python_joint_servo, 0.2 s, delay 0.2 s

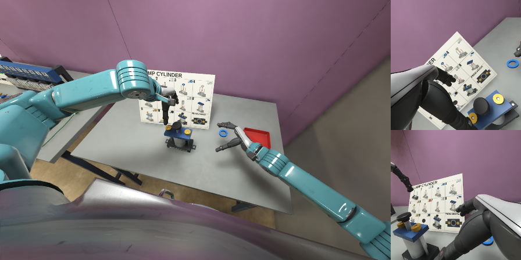R joints 28 39 -61 106 18 -12 85, 426 -7 155, 1 87 -50, 98 9 19, 96, tips 15 -12 123, 21 106 124, 4 106 125. L joints 61 54 -61 130 45 -88 68, 431 201 257, -2 -4 -100, -100 -1 2, 96, tips 15 12 123, 21 -106 124, 4 -106 125. Torso joints 437. Base. Head 14 54. Camera 102 18 634, 57 14 -81, 25 -97 0
right.servo_j([0.484, 0.683, -1.067, 1.851, 0.311, -0.214, 1.490])
right.gripper.move(0.096)
right.move_thumb(0.015, -0.012, 0.123)
right.move_index(0.021, 0.106, 0.124)
right.move_middle(0.004, 0.106, 0.125)
left.servo_j([1.068, 0.944, -1.070, 2.275, 0.781, -1.541, 1.194])
left.gripper.move(0.096)
left.move_thumb(0.015, 0.012, 0.123)
left.move_index(0.021, -0.106, 0.124)
left.move_middle(0.004, -0.106, 0.125)
torso.move(0.437)
base.move(0.000, 0.000, 0.000)
head.move(0.249, 0.948)

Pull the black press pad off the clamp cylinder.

right.servo_j([0.484, 0.684, -1.067, 1.852, 0.311, -0.215, 1.490])
left.servo_j([1.198, 0.921, -1.289, 2.289, 0.726, -1.512, 1.307])
